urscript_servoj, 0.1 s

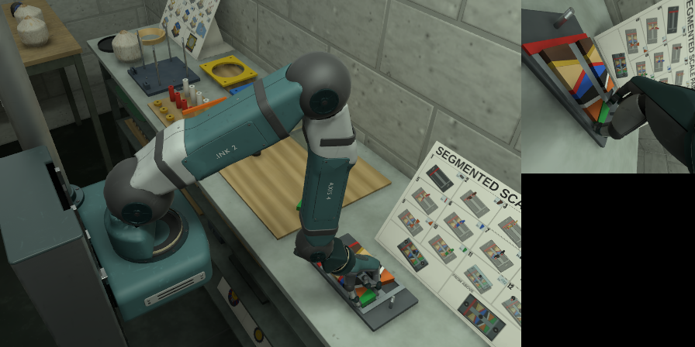R joints 24 53 131 -46 -34, 459 -188 36, 2 -38 -93, 100 3 1, 24, tips 16 20 124, 15 72 126, 6 45 63. Torso joints 789. Base. Camera -55 -600 939, 38 65 -65, 86 -52 -2
servoj([0.4262, 0.9174, 2.2828, -0.8085, -0.5866])
rq_move(192)
set_thumb([0.016, 0.020, 0.124])
set_index([0.015, 0.072, 0.126])
set_middle([0.006, 0.045, 0.063])
set_torso([0.789])
set_base([0.000, 0.000, 0.0000])

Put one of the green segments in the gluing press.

servoj([0.4252, 0.9174, 2.2829, -0.8090, -0.5864])
rq_move(232)
set_thumb([0.016, 0.027, 0.123])
set_index([0.016, 0.065, 0.125])
set_base([0.000, 0.000, -0.0002])
